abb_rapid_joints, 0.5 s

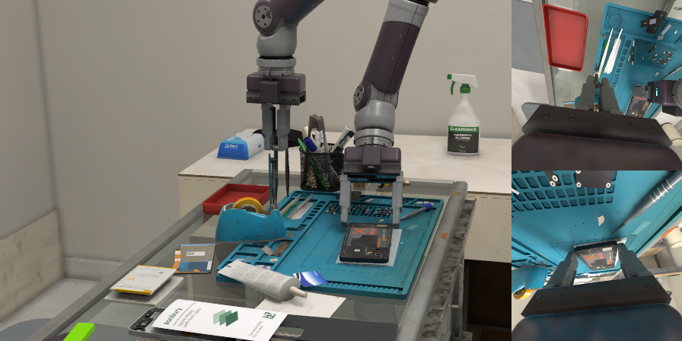R joints -20 43 57 60 76 37 -148, 402 74 25, -8 59 -80, -99 -14 0, 74. L joints -19 63 10 51 -2 55 111, 584 15 134, 2 3 -100, -100 -1 -2, 14. Torso joints 923. Base. Camera 121 1414 486, 33 -91 -26, -94 -33 -3
T_ROB_R: MoveAbsJ [-20.0,43.3,57.0,60.5,76.2,37.1,-148.2], vmax, fine, tool0;
T_ROB_R: g_MoveTo 74.4;
T_ROB_L: MoveAbsJ [-19.2,62.6,10.4,51.1,-2.3,55.1,111.1], vmax, fine, tool0;
T_ROB_L: g_MoveTo 13.7;
Set_torso [922.7];
Set_base [0.0,0.0,0.0];

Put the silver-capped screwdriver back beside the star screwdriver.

T_ROB_R: MoveAbsJ [-20.0,43.3,57.0,60.4,76.2,37.2,-148.2], vmax, fine, tool0;
T_ROB_R: g_MoveTo 68.0;
T_ROB_L: MoveAbsJ [-19.2,63.1,10.4,50.9,-2.3,54.9,111.1], vmax, fine, tool0;
T_ROB_L: g_MoveTo 0.0;
Set_base [0.0,0.1,0.0];
